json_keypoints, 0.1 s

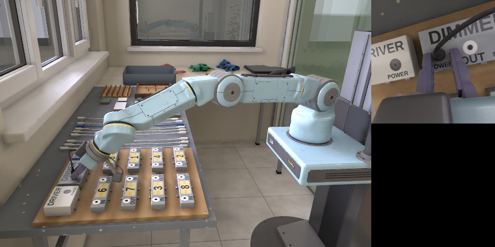R 871 232 57, 68 -4 -73, -6 -100 0, 22. Camera 641 968 500, -10 -92 -37, -99 10 2
{"arm": {"points": [789.0, 237.4, 144.6, 871.8, 252.7, 56.7, 869.2, 211.3, 56.7]}}

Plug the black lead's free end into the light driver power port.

{"arm": {"points": [782.4, 239.5, 165.0, 865.3, 254.9, 77.2, 862.7, 213.5, 77.3]}}
